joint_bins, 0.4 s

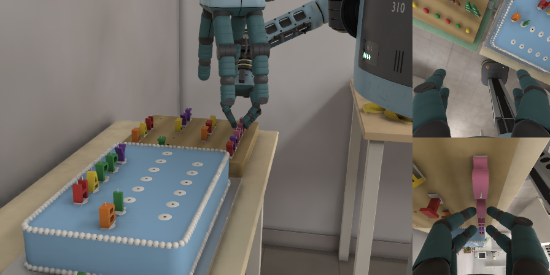R joints 83 125 -109 115 -57 62 -4, 258 -427 935, 23 54 -81, -92 40 0, 16, tips 18 -15 131, 19 17 131, -19 16 131, -19 -16 131. L joints 129 50 -109 100 -64 98 -43, 452 223 1185, 0 0 -100, 0 -100 0, 112, tips 19 66 131, 19 -66 131, -19 -66 131, -19 66 131. Torso joints 747. Base. Camera 603 815 1314, -19 -93 -31, -98 20 1

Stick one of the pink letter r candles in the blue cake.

128 127 128 127 128 128 128 0 128 132 127 128 122 126 128 122 126 128 135 126 128 128 128 128 128 128 128 255 128 128 128 128 128 128 128 128 128 128 128 128 128 128 128 128
